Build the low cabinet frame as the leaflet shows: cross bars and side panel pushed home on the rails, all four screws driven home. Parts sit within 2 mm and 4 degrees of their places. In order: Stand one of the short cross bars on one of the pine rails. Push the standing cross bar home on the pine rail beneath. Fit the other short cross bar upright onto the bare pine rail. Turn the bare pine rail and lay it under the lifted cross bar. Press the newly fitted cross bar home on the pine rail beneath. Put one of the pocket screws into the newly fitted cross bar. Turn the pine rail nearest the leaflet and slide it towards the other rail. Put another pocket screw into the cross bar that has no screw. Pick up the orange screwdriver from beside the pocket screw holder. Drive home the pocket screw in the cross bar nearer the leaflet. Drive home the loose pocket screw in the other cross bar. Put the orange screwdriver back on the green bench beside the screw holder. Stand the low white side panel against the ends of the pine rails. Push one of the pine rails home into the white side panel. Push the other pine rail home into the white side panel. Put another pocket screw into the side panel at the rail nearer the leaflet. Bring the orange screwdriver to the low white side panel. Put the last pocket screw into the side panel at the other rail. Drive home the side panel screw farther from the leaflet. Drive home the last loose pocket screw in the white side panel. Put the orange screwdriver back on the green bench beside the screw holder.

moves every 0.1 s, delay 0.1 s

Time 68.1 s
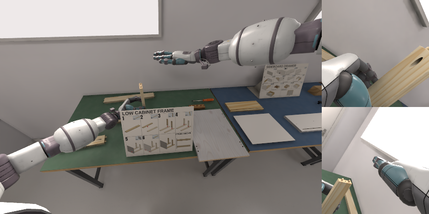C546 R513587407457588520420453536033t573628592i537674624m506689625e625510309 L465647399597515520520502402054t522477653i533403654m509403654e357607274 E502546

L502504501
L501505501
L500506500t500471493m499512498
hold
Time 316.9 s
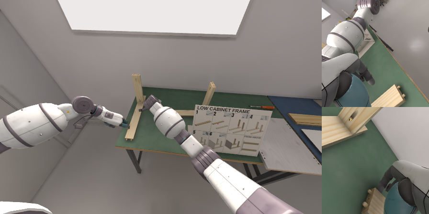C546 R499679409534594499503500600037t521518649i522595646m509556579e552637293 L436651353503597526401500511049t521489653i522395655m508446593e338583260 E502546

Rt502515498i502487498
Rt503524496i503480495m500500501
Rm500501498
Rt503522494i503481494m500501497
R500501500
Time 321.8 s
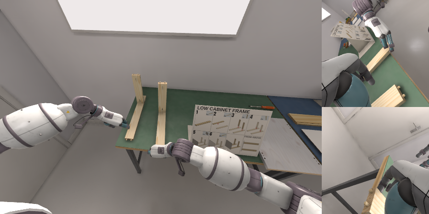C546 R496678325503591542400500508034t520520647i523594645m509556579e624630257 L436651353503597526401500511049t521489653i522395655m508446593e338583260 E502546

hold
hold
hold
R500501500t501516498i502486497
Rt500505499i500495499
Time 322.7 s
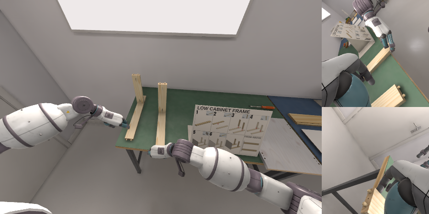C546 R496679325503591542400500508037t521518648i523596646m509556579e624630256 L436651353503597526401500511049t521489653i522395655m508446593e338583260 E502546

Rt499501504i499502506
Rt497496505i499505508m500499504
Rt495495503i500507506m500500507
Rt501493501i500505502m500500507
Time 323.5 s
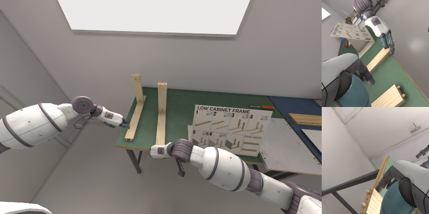C546 R496677325503591542400500508048t521511654i522605655m509555590e624630257 L436651353503597526401500511049t521489653i522395655m508446593e338583260 E502546

R501475502
R505473507499497500500
R511475515497495500500
R519469523496492500500
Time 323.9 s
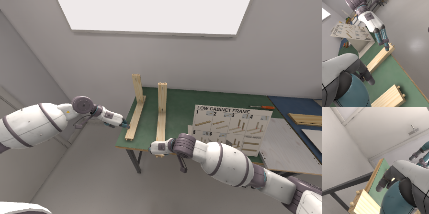C546 R497667326502591542400500506048t522511653i522605654m509554593e625627260 L436651353503597526401500511049t521489653i522395655m508446593e338583260 E502546

R525463527496491500500t500501499i500497497
R530457528496491500500t500505494i500493491
R532457525496492500500t501509486i501491486
R534456522496493500500t502511482i502491484
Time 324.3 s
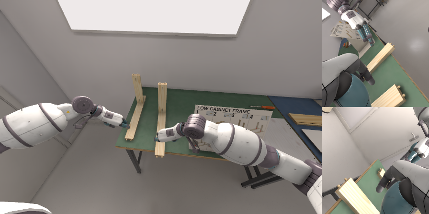C546 R507653336498593537400500494042t522515650i522599649m509554593e633613270 L436651353503597526401500511049t521489653i522395655m508446593e338583260 E502546

R535457520497494500500t502508486i503491489
R537458518497496499500t501508493i502491495
R539460517498497499500t500509498i501490499
R541461515499497499500t500510499i501490500
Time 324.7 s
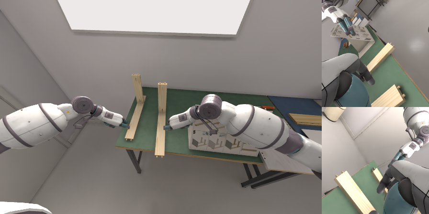C546 R521636343496594534401501487024t524526634i525588635m509554593e643598273 L436651353503597526401500511049t521489653i522395655m508446593e338583260 E502546

R542462514t500506499i501489500
R543463513t501504500i501495500
R544465513500499499500t500505500i500495500 L501500499
R546467514501499499500t500507500i500498500 L508501497
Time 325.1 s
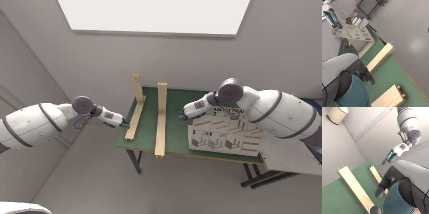C546 R538621349496594534401501484011t524534634i526577636m509554593e651586270 L436651353503597526401500511049t521489653i522395655m508446593e338583260 E502546

R547470514501500499500t500498499i500497499 L517504493
R548472514502501499500t501503497i502492496m500500497e516473482 L527506488501499500500
R549474514502501498500t500499500i500499500m500500501 L534507485502499500500
R551476515503501498500t500503501i500501501m500500501 L538507484
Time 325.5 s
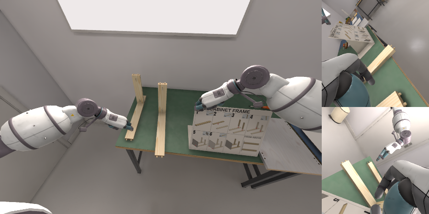C546 R557609354497593536401503484005t525538632i527571633m509554591e658576263 L443653349503596526401500511049t521489653i522395655m508446593e339585261 E502546

R551480515503501499500t500503501i499504502 L538508483501499500500e510515509
R551483517504502499500t500503499i500498499m500500499 L538507484
R552486518504503498500t500502500i500501500m499500500 L537507484
R552490519504503498500m499500500 L538508483500499499500
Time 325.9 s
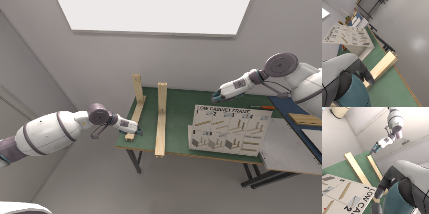C546 R578601361499591540401505486002t525541633i527573635m509554592e663568255 L458655343502596528400500509049t521489653i522395655m508446593e343591264 E502546

R553493519505503498500m500500501 L537508483
R552496519505504499500 L537508484
R553500520506505499500e506488486 L538508484499499500500
R552504521506505499500 L538508484e521524511
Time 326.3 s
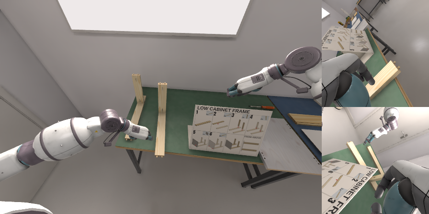C546 R599598369502589546401507491003t524541633i527575635m508554593e665563249 L474659336503596528400500508049t521489653i522395655m508446593e350601267 E502546

R553507521507505498500 L538508484
R551510521507506498500 L537507485500499500500
R550514521507507499500 L536508484499499500500
R549518521507507499500 L531507486499499500500
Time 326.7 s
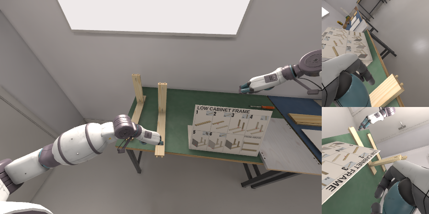C546 R620601378507584553400509499003t524541633i527575635m508554593e667561245 L489662330502596526400500507049t521489653i522395655m508446593e359611271 E502546

R549520521508507499500 L524504491e517515506
R547525521508508499500 L513503495
R545527521508509500500
R543530520508509500500
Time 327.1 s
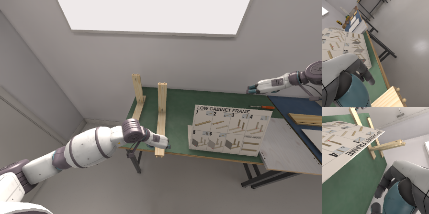C546 R640609386513579560401508510003t524541633i527575635m508554593e667563244 L497664326501597526400500506049t521489653i522395655m508446593e367618273 E502546

R542532519508509500500e497512501
R541535518508510500500e497513502 L500500500
R540536518508510500500e495517503
R538540517508511501500e493523504
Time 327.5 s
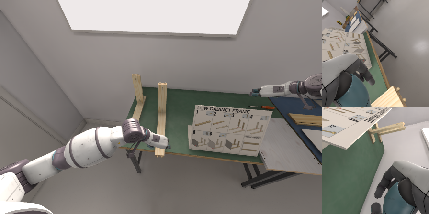C546 R658622394520573566403506523003t524541633i527575635m508554593e665568245 L497664326502597526400500506049t521489653i522395655m508446593e367618273 E502546

R537540517509511501500e492525505
R536543515509512501500
R534545514509512501500
R532544514509513501500
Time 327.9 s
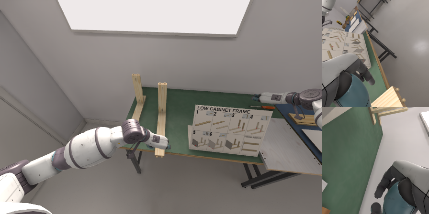C546 R673638401528566570407500537003t524541633i527575635m508554593e662578247 L497664326502597526400500506049t521489653i522395655m508446593e367618273 E502546

R531546513509513501500
R530548512509513501500
R528548511508513502500e473541517
R523542509507512502500e474534517
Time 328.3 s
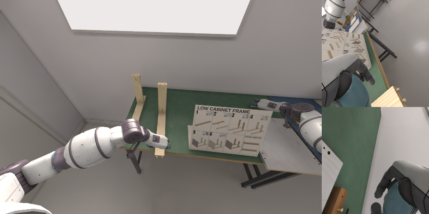C546 R687655406538558572415492552003t524541633i527575635m508554593e654594252 L497663326502597526400500506049t521489653i522395655m508446593e367618273 E502546

R517532507506510501500
R508519504
hold
R499499501
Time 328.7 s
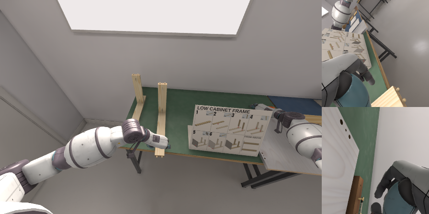C546 R693666409545554571421487560003t524541633i527575635m508554593e645605259 L497664326502597526400500506049t521489653i522395655m508446593e367618273 E502546

hold
hold
hold
hold
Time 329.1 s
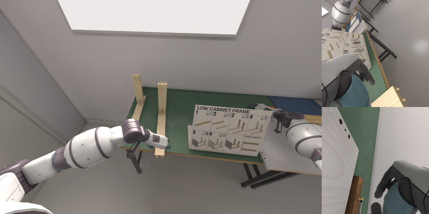C546 R693666409545554571421488560003t524541633i527575635m508554593e645605259 L497664326502597526400500506049t521489653i522395655m508446593e367618273 E502546

R499501501
hold
hold
hold
R500505500 L500510498
